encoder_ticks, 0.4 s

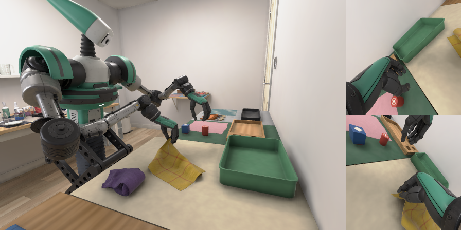R joints 53 25 -73 117 21 -77 51, 416 69 53, 5 3 -100, 86 50 6, 0, tips 14 45 124, 25 50 126, 3 52 127, -12 47 122, -28 49 109. L joints 29 49 -19 120 41 -77 26, 515 225 131, 6 -2 -100, -98 19 -7, 31, tips 15 -24 124, 21 -70 125, 4 -70 125, -12 -71 121, -27 -73 109. Torso joints 236. Base. Camera 736 -624 352, -39 89 -22, 92 39 -4
2654,2333,1219,3380,2288,1172,2630,0,14,45,124,25,50,126,3,52,127,-12,47,122,-28,49,109,2380,2601,1831,3417,2518,1168,2342,31,15,-24,124,21,-70,125,4,-70,125,-12,-71,121,-27,-73,109,236,0,0,2048

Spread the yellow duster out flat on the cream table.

2635,2283,1179,3349,2243,1185,2645,0,17,59,119,20,40,122,4,45,124,-12,47,122,-28,49,109,2380,2601,1831,3417,2518,1168,2342,31,15,-24,124,21,-70,125,4,-70,125,-12,-71,121,-27,-73,109,236,0,0,2048
